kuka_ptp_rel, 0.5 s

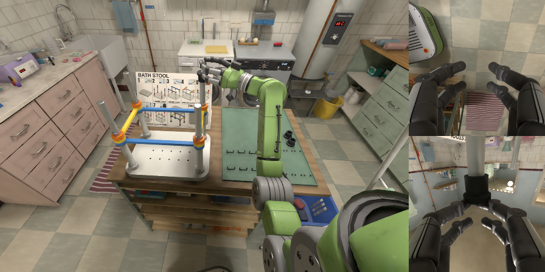R joints 17 12 54 67 93 -76 -113, 695 -161 413, 74 67 9, -67 74 0, 6, tips 18 -15 147, 18 7 144, -18 14 146, -18 -15 147. L joints 78 -25 87 46 52 -138 -130, 160 585 20, 0 0 -100, 26 97 0, 34, tips 18 25 146, 18 -25 146, -18 -25 147, -18 25 147. Torso joints 663. Base. Head -13 46. Camera 105 -18 672, 68 -16 -72, -23 -97 0

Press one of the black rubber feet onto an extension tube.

R: PTP_REL {A1 0.67, A2 8.71, A3 4.25, A4 -4.52, A5 -8.38, A6 -6.93, A7 9.66}
R: GRIP(53.8)
R: SET_thumb({thumb_x -0.4, thumb_y -12.6, thumb_z -0.6})
R: SET_index({index_x 0.0, index_y 8.3, index_z -2.0})
R: SET_middle({middle_x 0.0, middle_y 15.1, middle_z -0.1})
R: SET_ring({ring_x 0.0, ring_y -15.1, ring_z -0.1})
L: PTP_REL {A1 0.44, A2 -0.24, A3 0.04, A4 0.24, A5 0.17, A6 0.02, A7 -0.40}
L: GRIP(34.6)
